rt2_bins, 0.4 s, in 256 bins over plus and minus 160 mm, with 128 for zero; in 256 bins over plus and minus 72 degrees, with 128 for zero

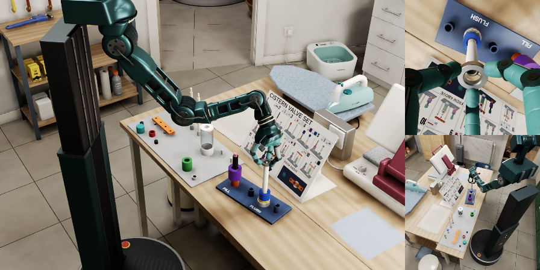R 596 -14 227, 0 0 -100, -75 66 0, 32, tips 0 -24 152, 21 12 152, -21 12 152. Base. Camera 620 -1556 1431, -14 80 -58, 99 16 -1

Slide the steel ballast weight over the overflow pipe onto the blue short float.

0 129 128 121 129 127 128 226 128 128 128 128 128 128 128 128 128 128 128 128
